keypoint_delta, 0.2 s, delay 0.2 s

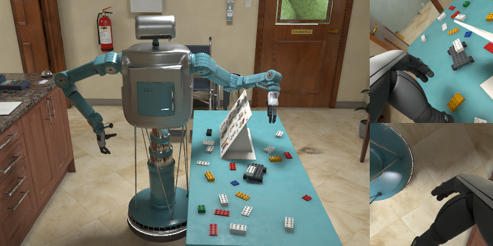R -454 1010 1993, 44 55 71, -35 83 -43, 96, tips 15 -12 123, 21 106 124, 4 106 125. L 454 759 1801, -1 100 -1, 6 1 100, 76, tips 15 -1 124, 21 -92 125, 4 -92 125. Base. Camera 1707, 0 40 92, 100 0 0

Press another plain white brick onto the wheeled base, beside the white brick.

R500500500t500500500i500500500m500500500 L517604534549500481454500523t500500500i500500500m500500500 B500500500
